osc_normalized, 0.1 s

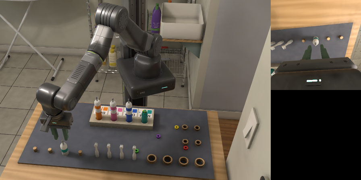R 446 -523 116, 0 0 -100, -43 -90 0, 30. Base. Camera 1273 -495 1026, -72 25 -65, 33 94 0

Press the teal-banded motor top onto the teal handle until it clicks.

[0.000, 0.000, 0.000, 0.000, 0.000, 0.000, 0.45, 0.000, 0.000, 0.000]
